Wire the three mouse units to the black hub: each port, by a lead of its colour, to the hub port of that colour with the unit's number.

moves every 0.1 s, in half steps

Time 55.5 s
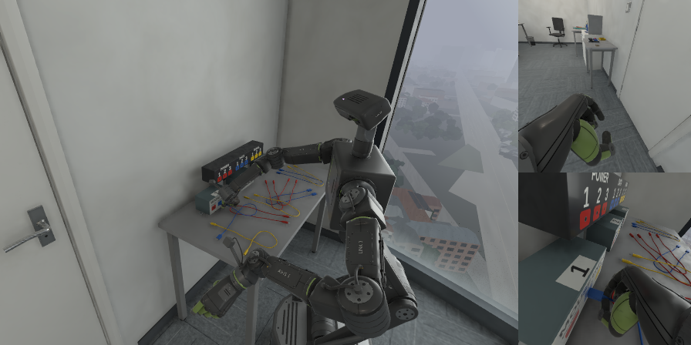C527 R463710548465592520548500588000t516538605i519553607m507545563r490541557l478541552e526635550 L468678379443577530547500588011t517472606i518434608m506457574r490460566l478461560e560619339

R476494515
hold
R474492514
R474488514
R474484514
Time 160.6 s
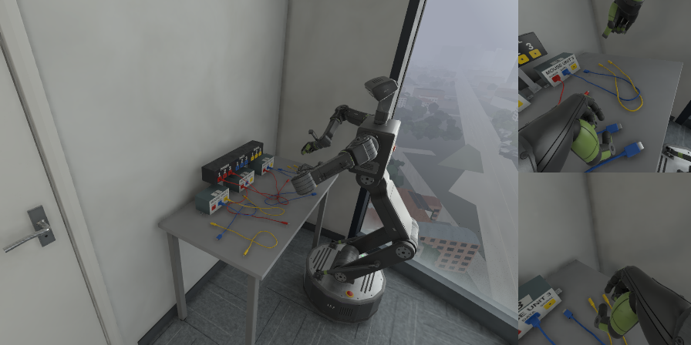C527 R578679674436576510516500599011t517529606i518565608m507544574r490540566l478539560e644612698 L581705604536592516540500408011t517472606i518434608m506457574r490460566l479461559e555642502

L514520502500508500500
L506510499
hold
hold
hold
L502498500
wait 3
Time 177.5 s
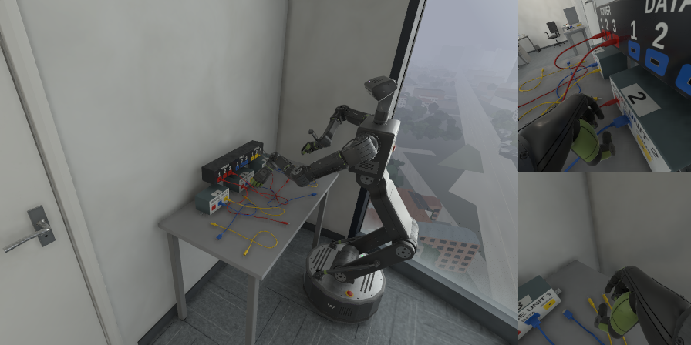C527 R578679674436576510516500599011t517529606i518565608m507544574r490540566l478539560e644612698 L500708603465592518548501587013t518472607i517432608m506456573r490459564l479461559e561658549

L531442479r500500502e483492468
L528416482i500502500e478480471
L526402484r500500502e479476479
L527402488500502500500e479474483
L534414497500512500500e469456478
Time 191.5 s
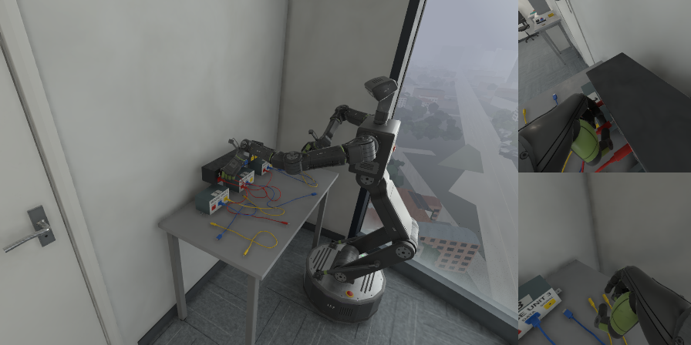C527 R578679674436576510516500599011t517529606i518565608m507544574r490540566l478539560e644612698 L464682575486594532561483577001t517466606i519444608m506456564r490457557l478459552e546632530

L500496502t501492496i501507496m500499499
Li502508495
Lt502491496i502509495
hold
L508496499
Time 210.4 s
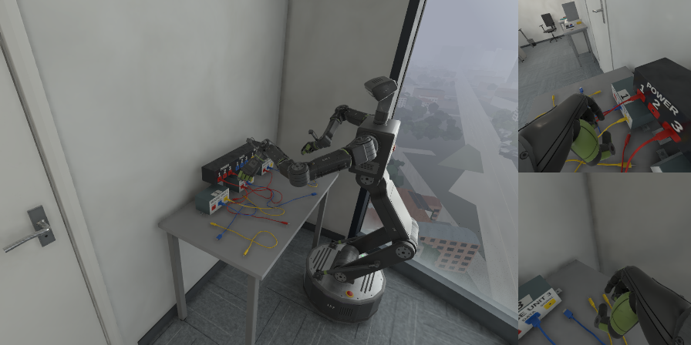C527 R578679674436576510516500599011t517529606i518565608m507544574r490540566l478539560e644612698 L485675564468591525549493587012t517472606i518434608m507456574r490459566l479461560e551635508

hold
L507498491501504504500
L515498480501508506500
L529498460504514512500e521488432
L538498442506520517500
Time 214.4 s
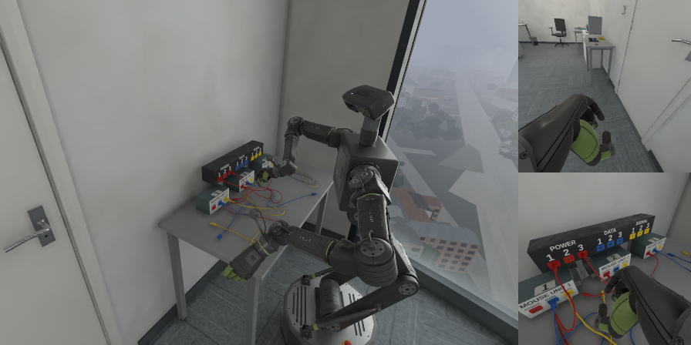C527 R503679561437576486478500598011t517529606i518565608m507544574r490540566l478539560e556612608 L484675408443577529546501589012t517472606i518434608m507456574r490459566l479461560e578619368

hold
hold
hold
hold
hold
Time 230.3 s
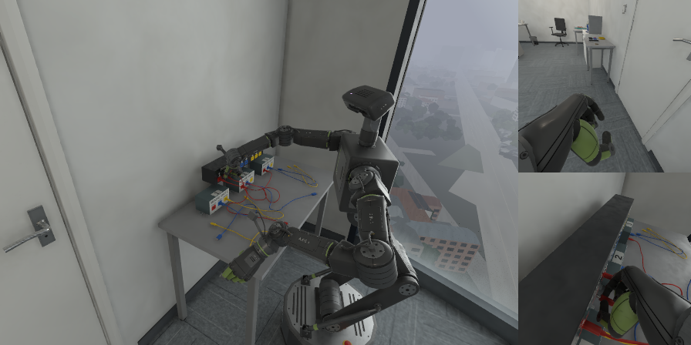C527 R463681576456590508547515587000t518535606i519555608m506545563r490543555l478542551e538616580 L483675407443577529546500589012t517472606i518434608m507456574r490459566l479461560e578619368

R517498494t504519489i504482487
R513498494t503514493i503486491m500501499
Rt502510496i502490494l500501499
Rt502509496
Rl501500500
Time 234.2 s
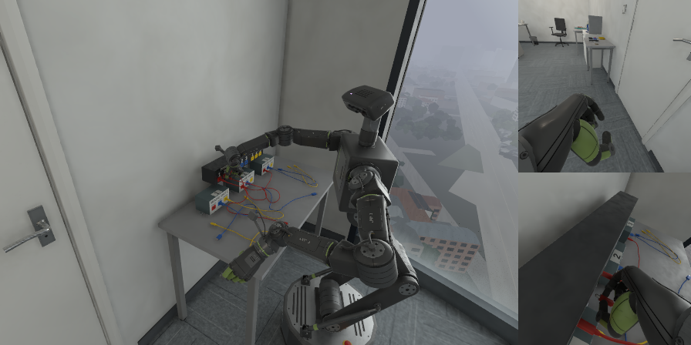C527 R464682575465594501545516588000t518535607i519555608m506546562r490543555l478542550e538616580 L483675407443577529546500589012t517472606i518434608m507456574r490459566l479461560e578619368

R493496507
R495498507
R497498505
R497496505t501512494i502487491m500499501l501500501
R499498504t502514493i503486490
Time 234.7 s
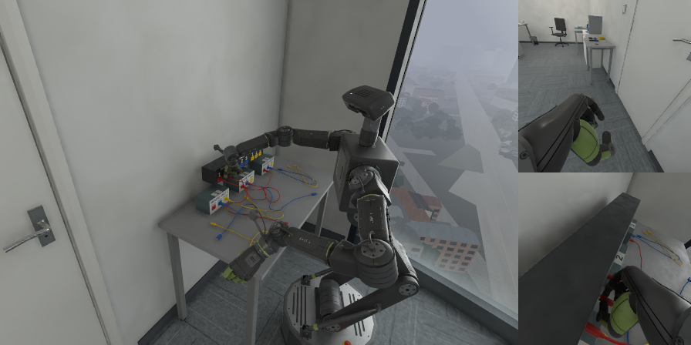C527 R463682576465594501545516588000t517535606i519555609m506545562r490543555l478542550e538617578 L484675407443577529546500589012t517472606i518434608m507456574r490459566l479461560e578619368

Rt502515492i503484489
Rt503517490i503482486
Rt503519489i504481485
Rt504520488i505480484
hold
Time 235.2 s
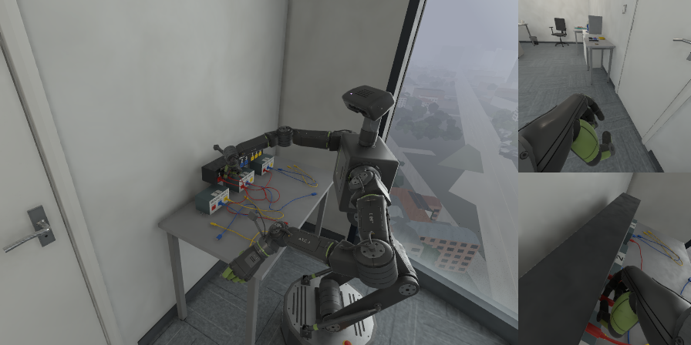C527 R463682576465594501545516588000t517535606i519555608m506545563r490543556l478542551e538617578 L483675407443577529546500589012t517472606i518434608m507456574r490459566l479461560e578619368

Rt504519489i505481485
R499498504
R497498505t503518490i504482486
R497498506
R495498507t503517491i504482487
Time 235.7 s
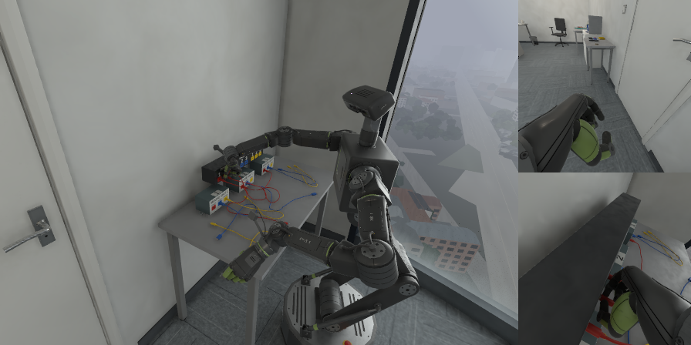C527 R463682576465594501544516588000t517536606i519555608m506545563r490543556l478542551e538617578 L484675407443577529546500589012t517472606i518434608m507456574r490459566l479461560e578619368

hold
hold
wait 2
Rt504522486i505478482
R497496506500502502500t505524484i506477480
R495494509500504502500i506476480
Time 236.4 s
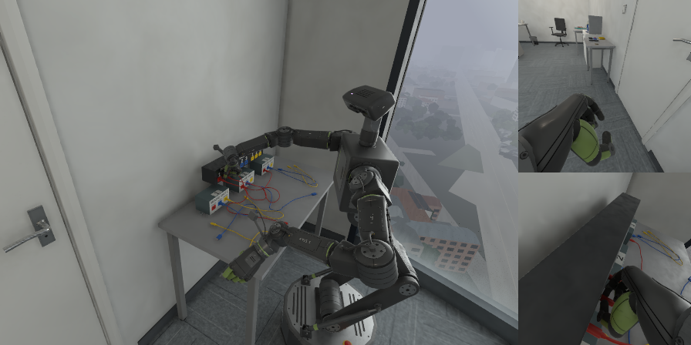C527 R462682577465594501545516588000t517536606i519555608m506545563r490543556l478542551e538617578 L484675407443577529546500589012t517472606i518434608m507456574r490459566l479461560e578619368

R492492513
R488492516
R488492518
R488492518t506524483i506476481
R490494516
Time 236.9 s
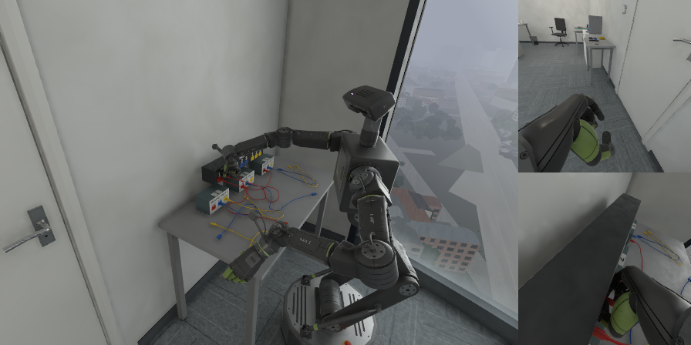C527 R461681577465594501546516588000t515536606i519555609m506545563r490543556l478542551e537617576 L484675407443577529546500589012t517472606i518434608m507456574r490459566l479461560e578619368

hold
hold
R497496508t504519488i504481486
R503498504t501507496i501493496
R502498502t500499500i500501500
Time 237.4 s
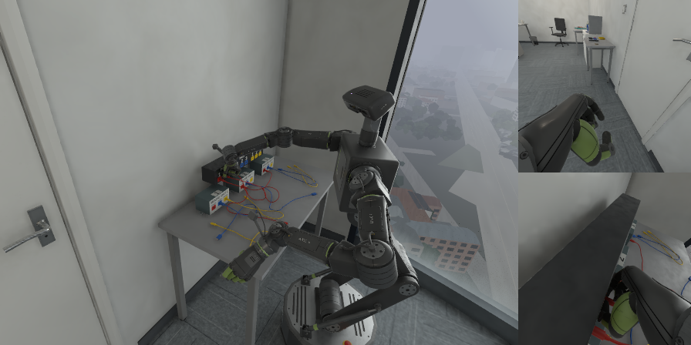C527 R461681577465594502546516587000t515536606i518556609m506545563r490543556l478542551e537617576 L483675407443577529546500589012t517472606i518434608m507456574r490459566l479461560e578619368

Rt500497500i500503500
R508500499500502502500t500495502i500505500
R515502494503502504500t501491500i499510499m500499505r500498504l500498504
R521502491505504505500t502492500i499510499m500498507l500499503
R527502490505506507500t502498499i498509499m500499509r500498507l501498506
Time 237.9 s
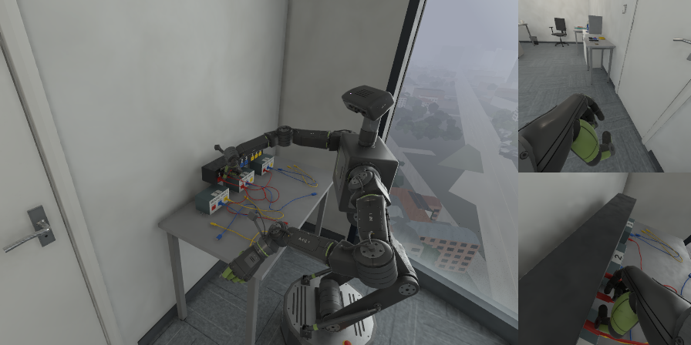C527 R463681575461592505547515587012t516526606i518564607m506543568r490541559l478541554e538616579 L483675407443577529546500589012t517472606i518434608m507456574r490459566l479461560e578619368

R527502492503504508500t501502500i498507500m500500506l500499503
R522504495503504506500m500501504r500500502l500500503
R512502498501502504500r500500502l500500502
Ri499501501r500500502
Rm500500501r500499503
Ri499499501r500500502l501500501
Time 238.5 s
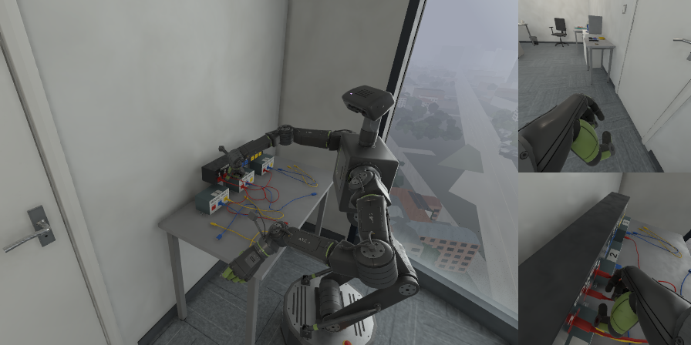C527 R467682574458591507548515586012t517529607i517568607m506544574r490540565l478540558e539616582 L483675407443577529546500589012t517472606i518434608m507456574r490459566l479461560e578619368

Ri500499501
Ri500499501r500500501
Ri500499501l500499501
Ri500499500
Ri500499500
R500498502i500499500
Rt501504500i501494500
hold
R500498500i501494500
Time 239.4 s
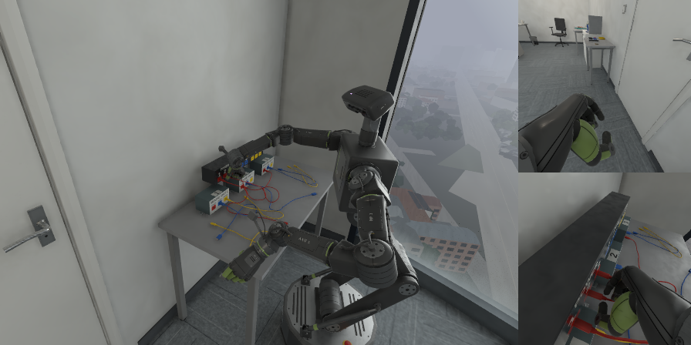C527 R466682574458591507548516586005t518532607i518561608m506543574r490540566l479539560e539616582 L483675407443577529546500589012t517472606i518434608m507456574r490459566l479461560e578619368

Rt500502500i501494500
Rt500502500i501494500
R502498502t500502500i501494500
Rt500503500i500500499
Rt500503500
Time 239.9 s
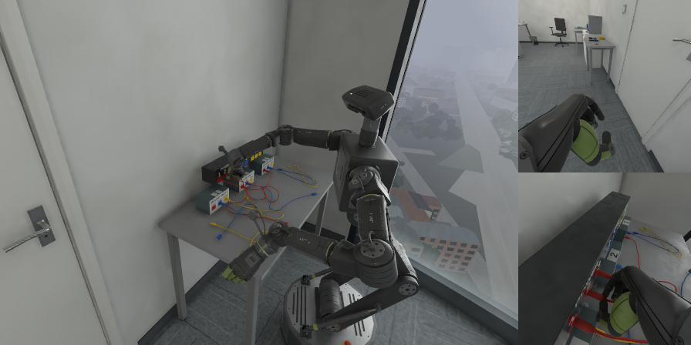C527 R466682574458591507548516586000t518535607i519555608m506544574r490540566l479539560e539616582 L483675407443577529546500589012t517472606i518434608m507456574r490459566l479461560e578619368

R499498504t500499500i500498499
R497496506t500503497i501492497m500500499r500500498l500501499
R495494509t501506496i502490496m500500497r500500497l501500497
R491494511t501509495i502490495
R488494514t502511494i502489493m500500497r500500497l501501497
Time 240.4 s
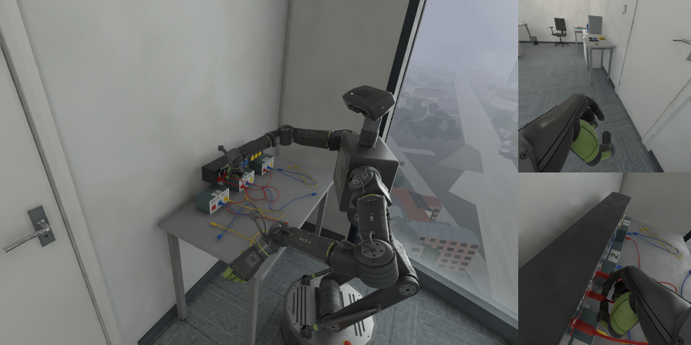C527 R466682575459591507548516586000t516535606i522554609m506544571r490540563l479539557e539616581 L484675407443577529546500589012t517472606i518434608m507456574r490459566l479461560e578619368

R486494514t502513493i500486491m500500497r500500497l501500497
R488494512t504515492i500485490m500500497
Rt506516491i503484489m500500497r500500497l500500498
R493494511t506517491i503483489m500500497l500500498
Rm500500497r500500497l500500498
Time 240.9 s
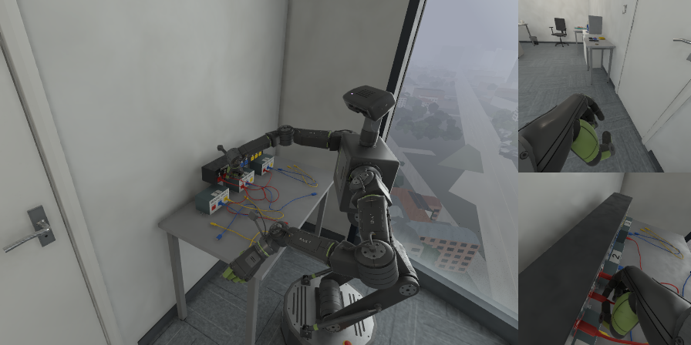C527 R465681575459591506548516586000t513535606i519554608m506544567r491540559l479539554e539616581 L484675407443577529546500589012t517472606i518434608m507456574r490459566l479461560e578619368

Rm500500497l500501498
R493496511
R492498513t506517490m500501498r499501499
R492500513
Rm500501498l500501499
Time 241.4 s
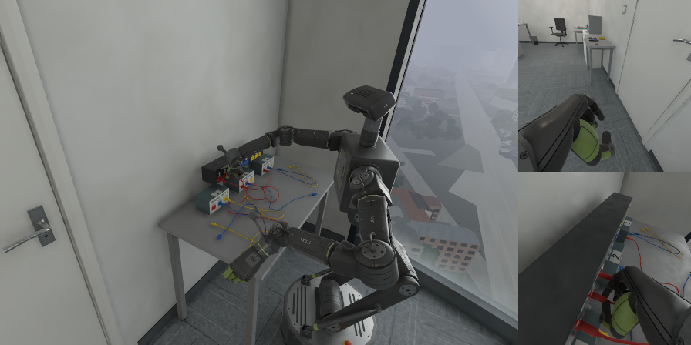C527 R465682576458591506548516586000t513535606i519554608m506545563r490541557l479541552e539616581 L484675407443577529546500589012t517472606i518434608m507456574r490459566l479461560e578619368

R492498513r500501499
R492492513
R491490511
Rr500502499
hold
R491492511
R492494513
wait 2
R490492514
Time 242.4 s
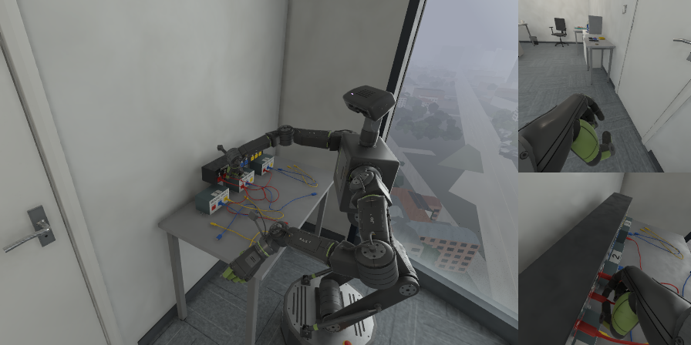C527 R465681576459591506548516586000t512535606i519554608m506545562r490543556l478541551e539616581 L484675407443577529546500589012t517472606i518434608m507456574r490459566l479461560e578619368

R490490514
R488488514
hold
R488492516
R490496516
R490500516
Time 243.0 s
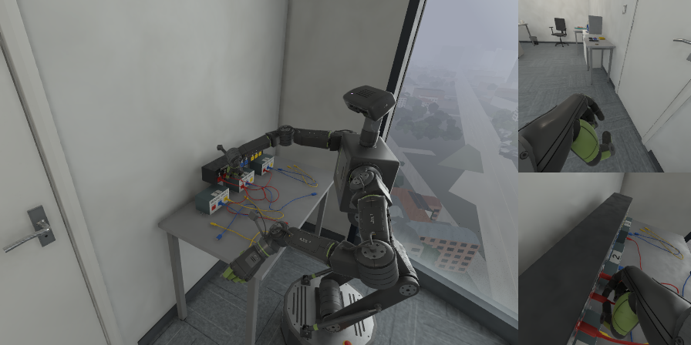C527 R464681576459591506548516586000t511535606i519554608m506545562r490543556l478541551e539616580 L484675407443577529546500589012t517472606i518434608m507456574r490459566l479461560e578619368

R490502516
hold
R490498516
R490496516
R490494514
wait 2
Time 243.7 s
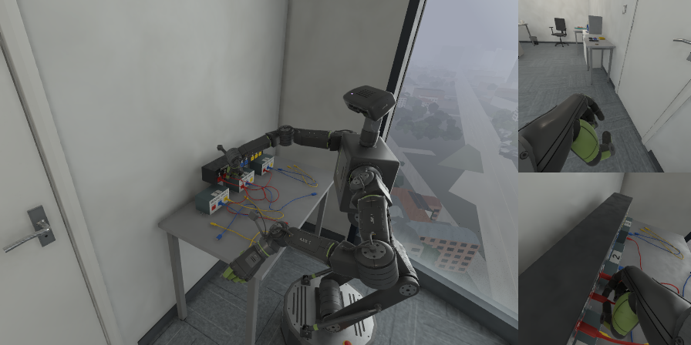C527 R464681576459591506548516586000t511536606i519554608m506545562r490543556l478541551e539616581 L484675407443577529546500589012t517472606i518434608m507456574r490459566l479461560e578619368

R488496516
R486498518
hold
R485498520
R484494518
R484490518
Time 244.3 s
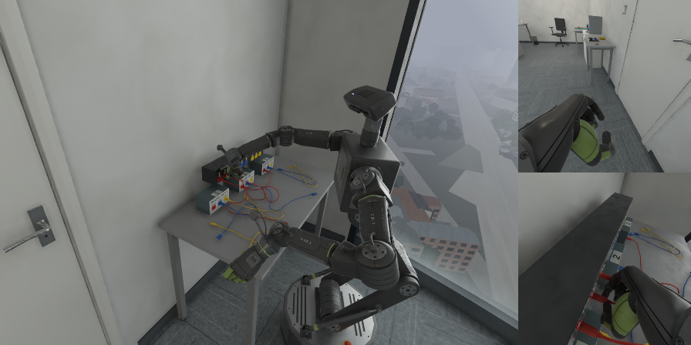C527 R464681576459591506548516586000t510536605i519554608m506545562r490543556l478541551e538617580 L484675407443577529546500589012t517472606i518434608m507456574r490459566l479461560e578619368

R484486516
R484484516
Ri504482488
R486490516
R486494518
hold
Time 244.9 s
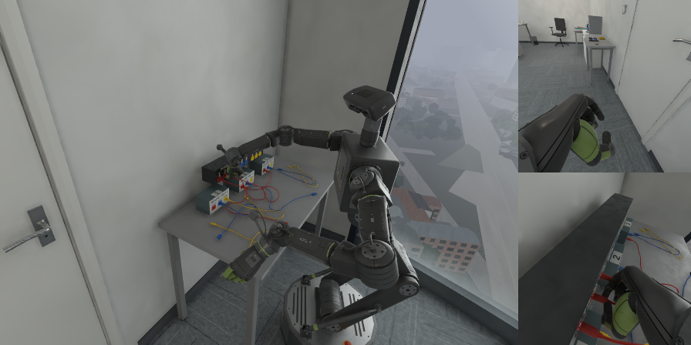C527 R464681576459591506548516586000t509536606i519554609m506545562r490543556l478541551e538616580 L484675407443577529546500589012t517472606i518434608m507456574r490459566l479461560e578619368

hold
hold
R495496511t510515492i504485489m500500501r500500501
R503498504t508507496i501495494m500500504r500498503l500500503
R503498504t506497500i499507498m500499509r500499505l501498507
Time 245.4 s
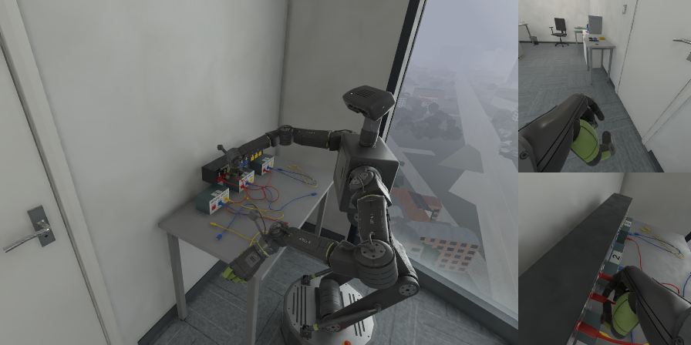C527 R464681576458591507548516586000t511536606i519554608m506545565r490542558l478541552e539616581 L483675407443577529546500589012t517472606i518434608m507456574r490459566l479461560e578619368

R501496504t506493502i499512500m500499507r500498506
R505492503t507491503i499512500l500499503
R512492498t506492503i498511501m500500502r500500502l500500502
R525492490t502498499m500500504r500500502l500500502
R536488485i499506501
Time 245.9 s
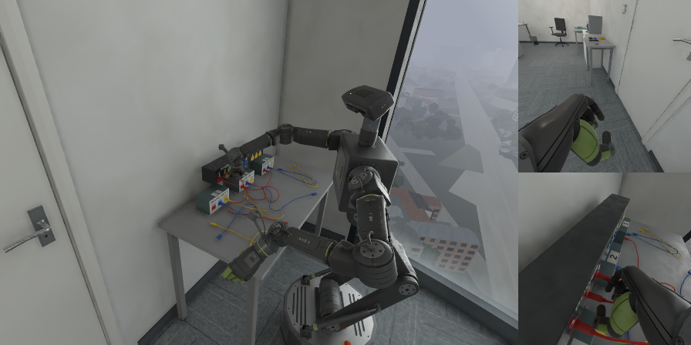C527 R467680575458591507548516586015t518527607i517569607m506544573r490541564l479539559e539615583 L483675407443577529546500589012t517472606i518434608m507456574r490459566l479461560e578619368

R551482473504500497500t499502498i500502500r500500502
R562478463505500495500i500498500r500500502
R563480461507498495500i500496500
R558484466507500495500e502478502
R541488476506500497500i500498500e499474496
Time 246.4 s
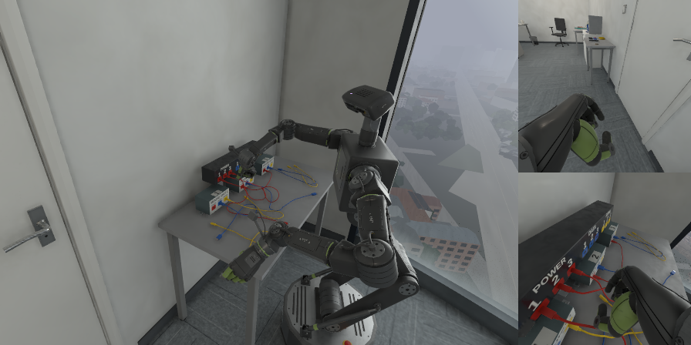C527 R483675566461591512548509587012t518528606i517567608m506544574r490541566l479539559e541610587 L484675407443577529546500589012t517472606i518434608m507456574r490459566l479461560e578619368

R526492484504500497500e497482492
R513496494e497494494
Re500496498
hold
hold
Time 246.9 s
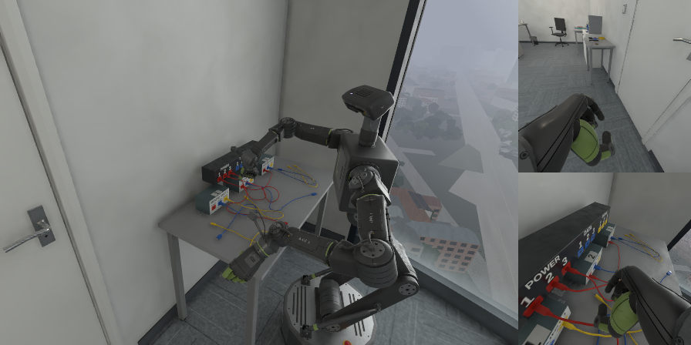C527 R485675565462591513548508587012t518528606i517566608m507544574r490541566l479539559e541608586 L483676407443577529546500589012t517472606i518434608m507456574r490459566l479461560e578619368

B500501500
B503508500
B509521501
B513531501
B514533501
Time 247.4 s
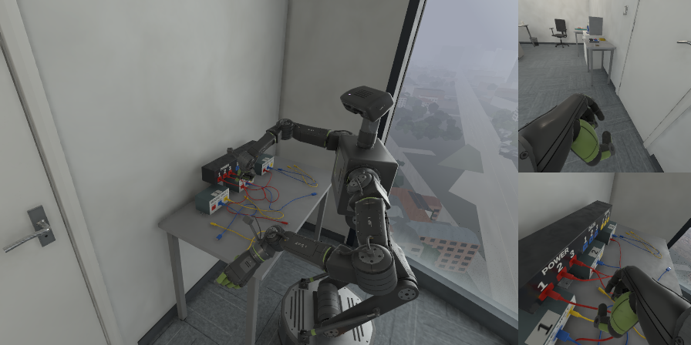C527 R480675556461591513548508587012t518528606i517566608m507544574r490541566l479539559e537608579 L479675398443577529546501589012t517472606i518434608m507456574r490459566l479461560e574619361

B511527500
B505514500
hold
hold
hold
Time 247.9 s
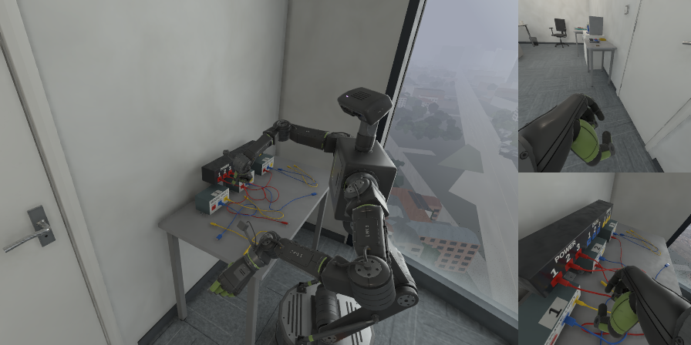C527 R478675552461591513548508587012t518528606i517566608m507544574r490541566l479539559e533607573 L477674394443577529546501589012t517472606i518434608m507456574r490459566l479461560e570619354

hold
hold
hold
hold
hold
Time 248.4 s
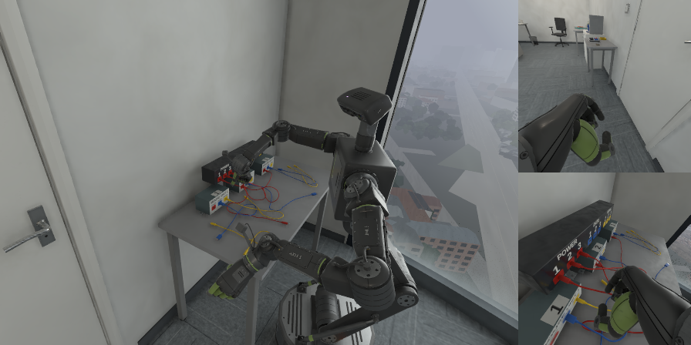C527 R477675550462591513548507587012t518528606i517566608m507544574r490541566l479539559e533608572 L476676392443577529546500589012t517472606i518434608m507456574r490459566l479461560e571619354

R505498505
hold
R503500494500496500500
R506504483500490500500
R510510470500482500500
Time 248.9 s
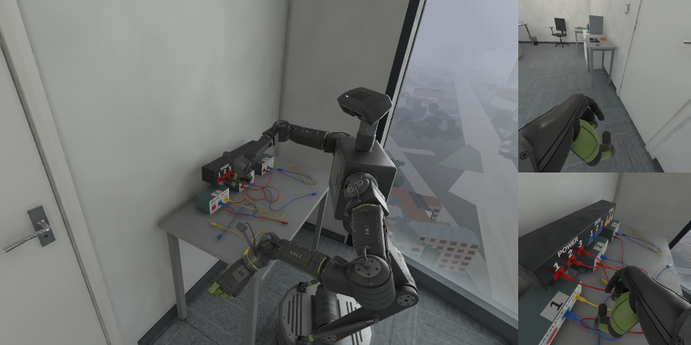C527 R478676548461591511543507590012t518528606i517566608m507544574r490541566l479539559e533608572 L476675393443577529546500589012t517472606i518434608m507456574r490459566l479461560e571619354

R515514460502474500500
R517516449502468500500
R518518443500464500500
R518520443502462500500
R518520443502462500500 L502498502
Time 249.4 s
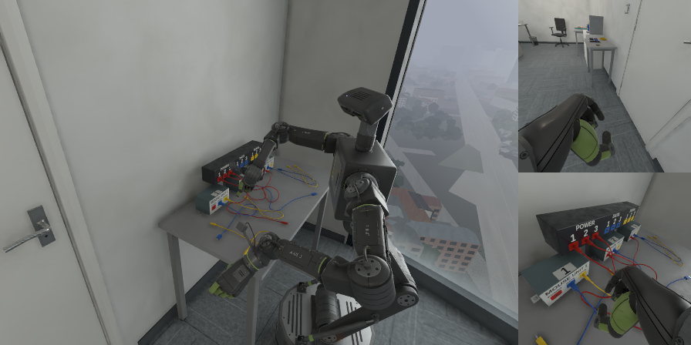C527 R482681533459591500513505599012t518528606i517566608m507544574r490541566l479539559e531609569 L476675393443577529546500589012t517472606i518434608m507456574r490459566l479461560e571619354

R518518443500464500500
R518518443500464500500
R518518443502464500500
R518520443502464500500
R516520443500464500500
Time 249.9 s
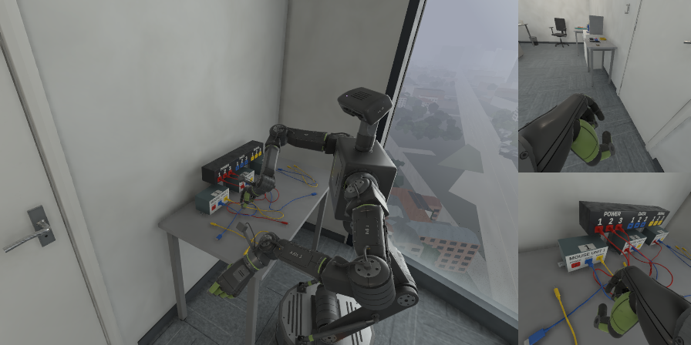C527 R487687516462592488478504598012t518528606i517566608m507544574r490541566l479539559e529610563 L476676393443577529546500589012t517472606i518434608m507456574r490459566l479461560e571619354

R516518443500462502500
R516518443500462502500
R516518443502464500500
R518518443502464500500
R518518443500464502500
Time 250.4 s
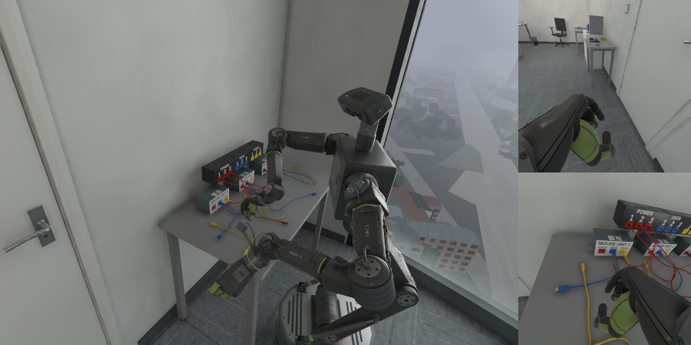C527 R492693500468592477446502584012t518528606i517566608m507544574r490541566l479539559e527612556 L476676393443577529546500589012t517472606i518434608m507456574r490459566l479461560e570619354

R516518443500464502500
R516518441500462502500
R516520443500462502500
R516520443500464502500e498528486
R516518443500464502500e500534486
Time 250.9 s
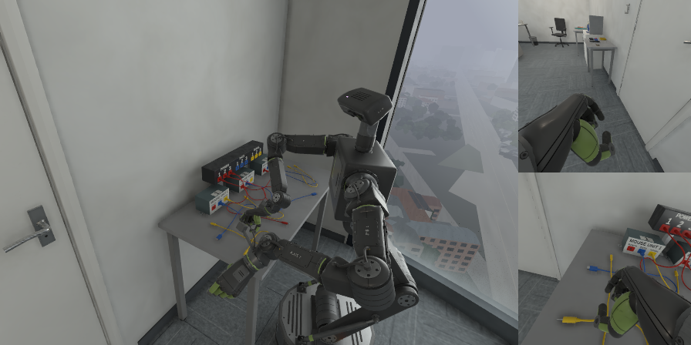C527 R497699483476592468420501560012t518528606i517566608m507544574r490541566l479539559e526617550 L476676393443577529546500589012t517472606i518434608m507456574r490459566l479461560e570619354

R516518443500464502500
R515522445500466502500
R514530452500470500500
R508526471500480500500
R505520489
